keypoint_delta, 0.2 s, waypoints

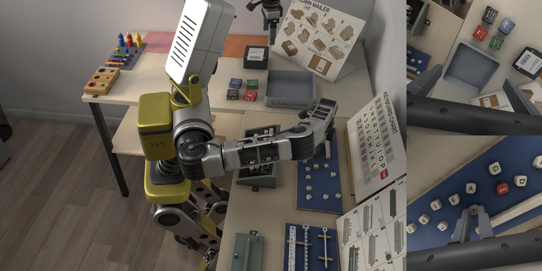R 368 1029 968, 0 100 0, 51 0 86, 14. L 215 735 1344, 0 100 0, -7 0 100, 110. Base. Camera 1051, -5 69 72, 100 7 0

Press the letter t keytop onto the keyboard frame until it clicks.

R497485499507501513494501488 L500500500 B500500500
